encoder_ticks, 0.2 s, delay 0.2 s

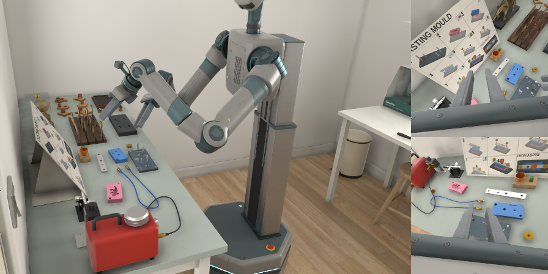R joints 30 12 -38 126 -154 88 45, 589 35 167, 56 52 -65, 32 -86 -40, 28. L joints 55 31 -28 101 -121 93 2, 741 189 285, 49 -40 -77, -63 -77 1, 28. Torso joints 750. Base. Camera 862 1626 847, -32 -85 -41, -94 33 6
2387,2189,1614,3477,291,3047,2565,28,2676,2396,1730,3194,666,3102,2068,28,750,0,0,2048

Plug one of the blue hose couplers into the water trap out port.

2387,2188,1614,3477,291,3047,2565,28,2636,2410,1733,3212,672,3075,2047,30,750,0,0,2048
